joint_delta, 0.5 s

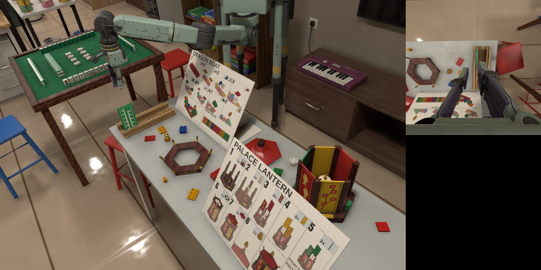R joints 7 111 84 53 79 103 -29, 752 -381 271, 7 -5 -100, -57 -82 0, 20. Torso joints 601. Base. Camera 1619 395 891, -68 -34 -65, -36 93 -11

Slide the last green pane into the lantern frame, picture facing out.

R570482528395503535547500 B500500500
